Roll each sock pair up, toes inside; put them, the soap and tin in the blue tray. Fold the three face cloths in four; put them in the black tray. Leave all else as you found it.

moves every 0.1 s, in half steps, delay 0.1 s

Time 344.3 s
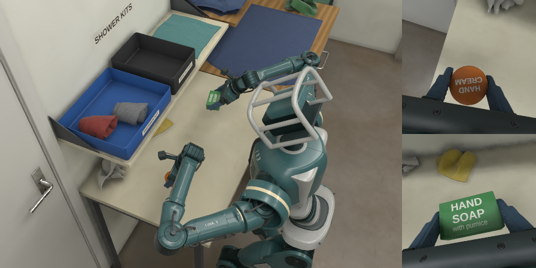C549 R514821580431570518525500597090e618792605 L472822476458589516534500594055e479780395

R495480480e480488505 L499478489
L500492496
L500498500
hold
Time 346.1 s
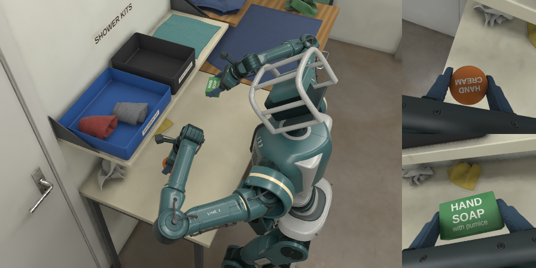C549 R513796575432571517525500597090e613771606 L472796473458590514532500595055e481759393

R500458500e500460500 L500458500e500458500
R500460500e500458500 L500460500e500458500
R500458500e500458500 L500460500e500458500
R500458500e500458500 L500458500e500460500
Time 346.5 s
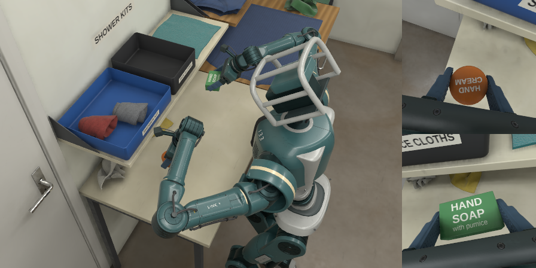C549 R513788575432571517525500597090e613762606 L472788474458590514532500595055e481751393

R500462500e500460500 L502460499e500462500
R500462500e500460500 L500462500e500460500
R502458499e500460500 L500460500e500458500
R502454499e500458500 L500456500e500456500
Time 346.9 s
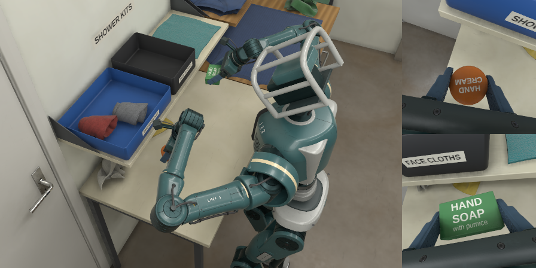C549 R513779575432571517525500597090e613754606 L472779473458590514532500595055e481742393

R500456500e500456500 L502456499e500456500
R500458500e500456500 L500458500e500456500
R500462500e502456499 L500462500e500460500
R500470500e502462499 L500470500e500466500
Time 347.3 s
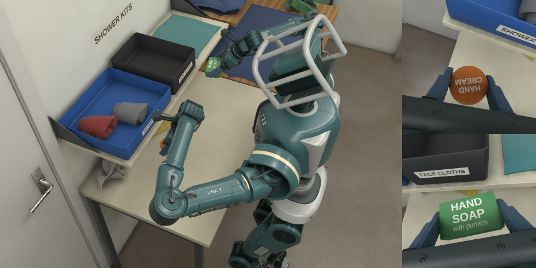C549 R513771575432571517525500597090e613744606 L472771473458590514532500595055e481733393

R500482500e502476499 L500482500e500478500
hold
hold
R498490496 L488490503
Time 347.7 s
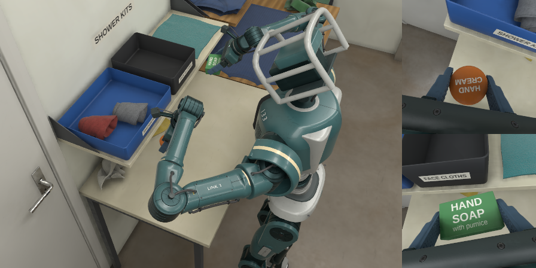C549 R513767575432571517525500597090e613739606 L472767474458590514532500595055e481728393

R497480493 L474478510499498498500
R493472490 L458464515498498496500
R490468489500498500500 L448456520498498496500
R490464487 L440456523499496498500
